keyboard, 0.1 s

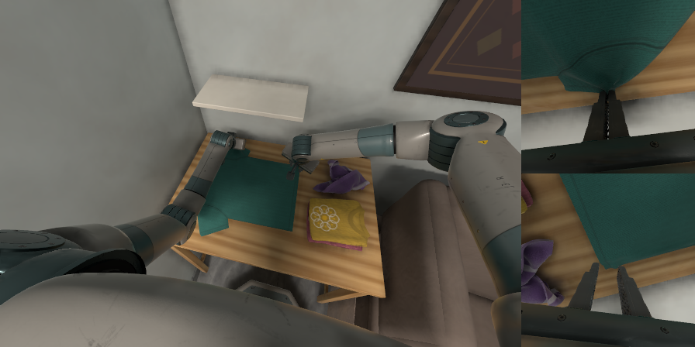R 154 681 520, 9 90 42, -80 -18 57, 32. L -112 739 712, 15 74 66, -98 0 22, 3. Base. Head 14 54. Camera 762, 0 82 58, 100 0 0

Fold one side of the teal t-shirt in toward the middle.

R> d2 s4 L> d4 s2 x1 B 3 -1 0.3
